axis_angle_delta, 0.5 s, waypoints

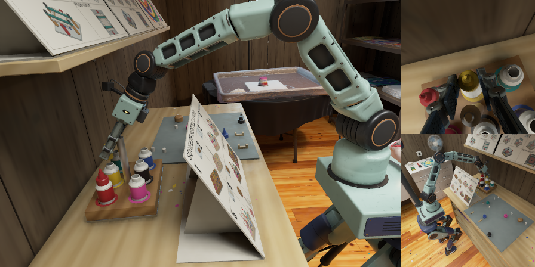R 733 -44 1005, 57 2 -82, 3 -100 0, 32. Base. Camera 432 651 1342, 4 -92 -40, -100 -1 -7

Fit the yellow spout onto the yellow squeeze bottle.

position: -0.2 0.1 -1.0; rotation: -0.74 0.67 -0.03 0.3; gripper: 2.2
base: 0.0 0.0 0.0
